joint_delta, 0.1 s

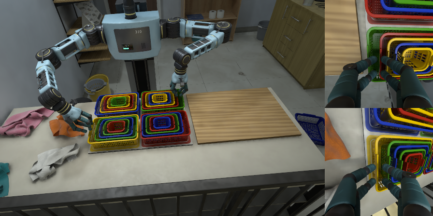R joints 78 52 -82 77 106 -77 -70, 547 -246 99, 0 42 -91, -2 91 42, 12, tips 19 -14 131, 19 14 131, -19 15 131, -19 -15 131. L joints 91 73 -97 132 -92 82 -31, 359 228 112, 0 -7 -100, 0 -100 7, 7, tips 19 12 131, 19 -12 131, -19 -12 131, -19 11 131. Torso joints 671. Base. Camera 1191 114 806, -72 2 -70, 7 100 -5

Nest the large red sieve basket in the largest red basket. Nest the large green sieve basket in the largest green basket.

R535481485526450471567492t500505499i500493498m500493498r500507498 L500500500500500500500501t500500500i500500500m500500500r500500500 B500500500
